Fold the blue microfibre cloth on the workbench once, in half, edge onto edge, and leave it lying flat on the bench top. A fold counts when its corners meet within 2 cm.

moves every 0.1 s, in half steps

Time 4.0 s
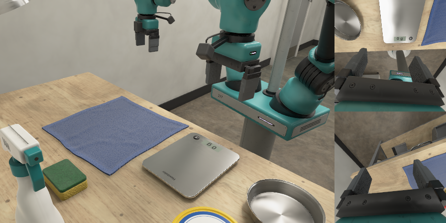C530 R480577512500600500554500416094 L534564384499600500445500584094

R500500500500500500491 L500500500500500500491
R497504495500492500500 L497506507500506500500
R491512488500480500485 L492516518500514500486
R485518479500468500500 L486526530500522500500
R482520471500458500491 L484532538500528500491
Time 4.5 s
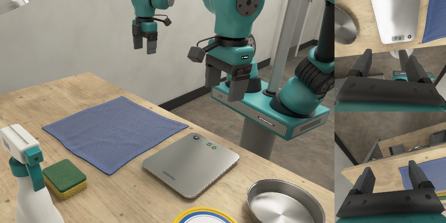C530 R477580508500600500568500427072 L532568389499600500456500590072

R478524466500448500500 L479536545500534500500
R476524462500442500491 L476538550500540500491
R473526461500438500500 L475538554500544500500
R470526457500432500490 L472540559500546500490
R470526455500432500500 L472542561500546500500
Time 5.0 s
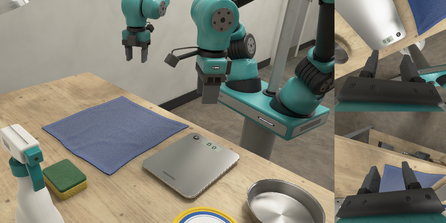C530 R471586498500600500596500471050 L526578402499600499490500600050

R470530453500430500490 L472546561502548500490
R470534453498428500500 L472550561502548500500
R470538455498430500492 L472554561500548500492
R472542457500434500500 L474556559500544500500
R473548459500436500500 L473560557500542500500
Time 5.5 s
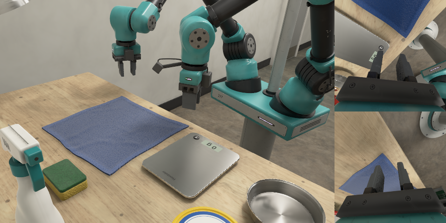C530 R462597485501600500591499541032 L517594420500600500538500593032

R474550463500440502500 L476564552500540500500
R476550466498448502500 L479562545500536500500
R482546471498456500500 L483556536500530500500
R485542477500464500500 L486550532502524500500
R491528486500478500500 L490534521502516502500
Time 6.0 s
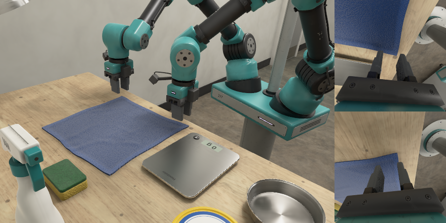C530 R457608477500600500567500574032 L512608430501600500562500579032

R497514495500490500500 L496514509
L500502502
hold
hold
R502510500 L500510500
R504526501 L500526498498500498500
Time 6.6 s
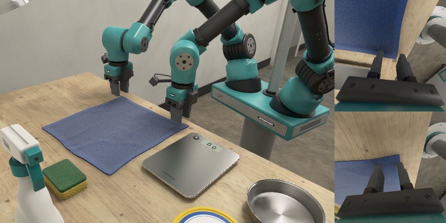C530 R457611476500600500564500577032 L512611431500600500564500577032

R507536503 L500534498
R505536503 L500534498
R502526502498502500500 L500526498
R500514502 L502516500
R500506502500500500500 L502506500
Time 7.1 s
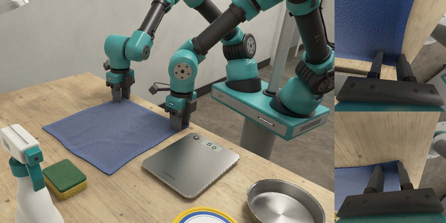C530 R458617477500600499565501576032 L511618431500600499564501577032

hold
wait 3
R500506500502500500490 L500506500502500500490
R497506497502500500490 L497506497502500500490
R497506495500500500490 L497504495500500498490
R495506495 L496504493
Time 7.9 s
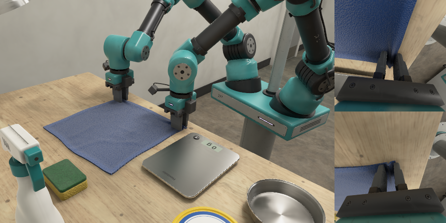C530 R457617476499600500565501576018 L511618430500600500564500576017

R495506495500500498491 L494506493500500500492
R494506493 L494506491
R494506493502500500495 L494504493500500500495
R495506495
R495506497500500500500 L497506497
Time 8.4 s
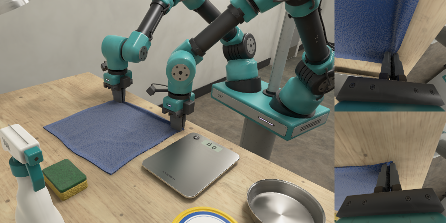C530 R456617475500600500564500576005 L510618429500600500564500576005

hold
hold
R498502498500500500490 L500502498500500500490
R489482488493500506500 L491482488497500503500
R481458477488500511500 L481458477491498506500
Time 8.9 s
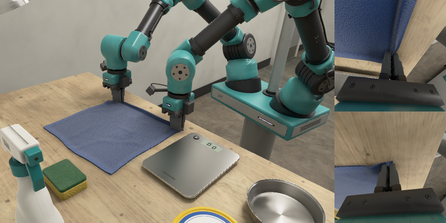C530 R455616473498600498564503576004 L509616427499600499564502576004

R471440467484500514500 L471440469490498508500
R463436459484500514500 L463436459488500511500
R454438448484500514500 L454440448488500511500
R448446439485500515500 L446446440490500508500
R440458431483500516500 L441458433490500508500
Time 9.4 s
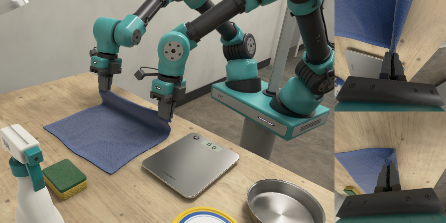C530 R444600461486598484563521575004 L498600415491599489563515576004

R436470428483500514500 L438470429488500511500
R433488426483500514500 L433488426488500511500
R435504426484500514500 L435504426488500511500
R438522429484500514500 L438522429488500511500
R444534436483500516500 L444534436488500511500
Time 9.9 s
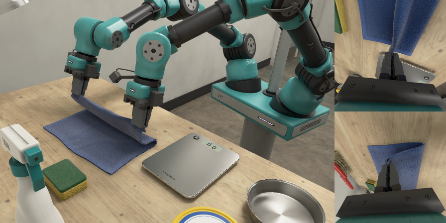C530 R427598441475592470559540570004 L481598395482596479561528574004

R452544447483500516500 L452544447488500511500
R459552453483500514500 L459550453488500511500
R467554462483500514500 L468554464488500511500
R476550472484500514500 L476550474490500510500
R486528484490500510500 L487530486493500506500
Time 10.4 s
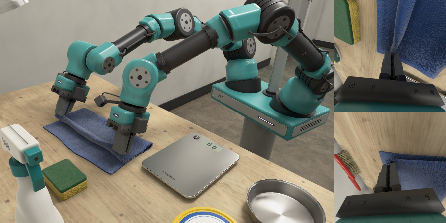C530 R417610429464582456553557563004 L471611384474592469558540571004

hold
hold
hold
hold
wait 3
R500500500500500500540 L500500500500500502540
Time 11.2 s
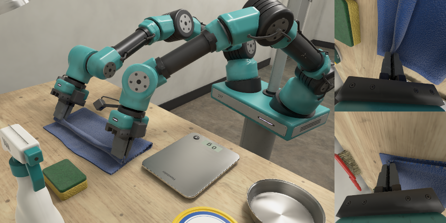C530 R416612429462581455552559562004 L470612383474591468558541570004

R500500500500500500540 L500500500500500502540
R500500500500500500540 L500500500498500500540
R500500500500500500535 L500500500498500500533
L500500500500500500500
hold
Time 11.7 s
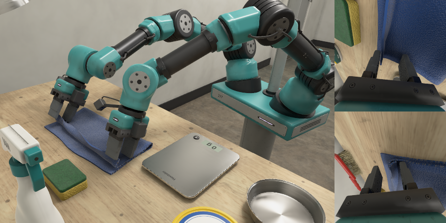C530 R416612429462581455552559562046 L471612383473591468558542570048

hold
hold
hold
R495498495495502503500 L494498493
R489490488490502508500 L487496486498502502500
R484488481484500512500 L481498479
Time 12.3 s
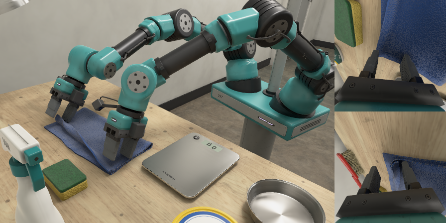C530 R415610427460578453551562560050 L469612382473590467558543569050

R481492477483500514500 L478498472
R477498476483500514500 L475500469
R478496474483500514500 L473500469
R481488479486500513500 L479490476
R488472484490500510500 L486476484
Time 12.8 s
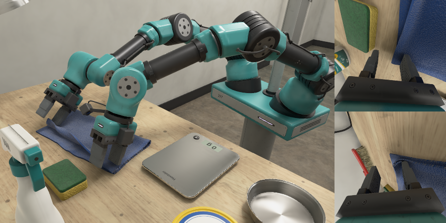C530 R410609421451565442542576549050 L463611374472590468558543569050

R497454497493500506500 L497456497
R508444510 L506446511
R520434524502500500500 L520434526502500498500
R532434536505500497500 L532434536505500495500
R543436548507500492500 L543438548509500494500
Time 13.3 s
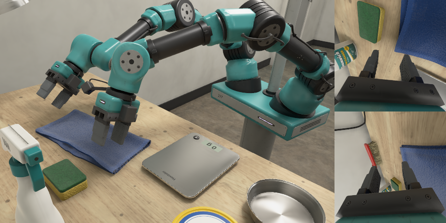C530 R414593425450563441541577548050 L466596378474591469559541570050

R549444559508500490500 L549444559510500492500
R554452562512500489500 L555452564512500489500
R554462562514500489500 L556462564512500489500
R549472555514498489500 L549472555512500489500
R536482545512500489500 L538482545512500489500
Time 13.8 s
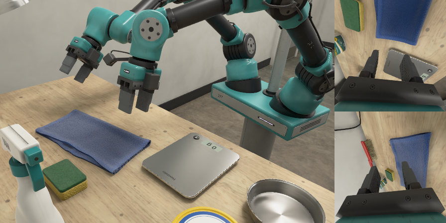C530 R427581442456573448548568556050 L480583395481596479562528573050

R522492526509500492500 L524492528509500492500
R508498509
L500502500502500498500
L500502500
hold
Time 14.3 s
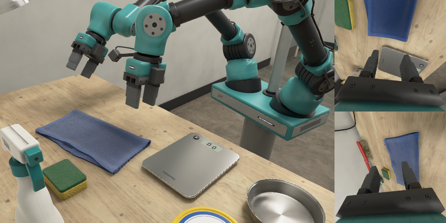C530 R430580445459577451550564558050 L483583399485597482563523574050

hold
hold
hold
hold
hold
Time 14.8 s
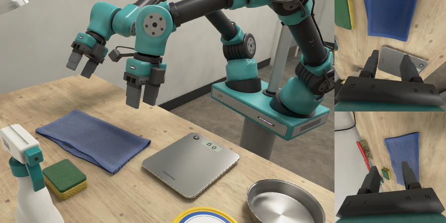C530 R430580445459577451550564558050 L483583399485597482563523574050

hold
hold
hold
hold
hold
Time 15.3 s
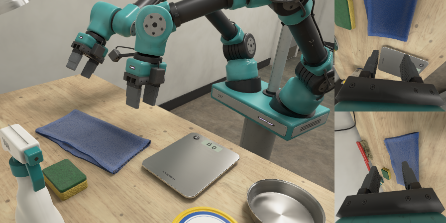C530 R430580445459577451550564558050 L483583399485597482563523574050

done
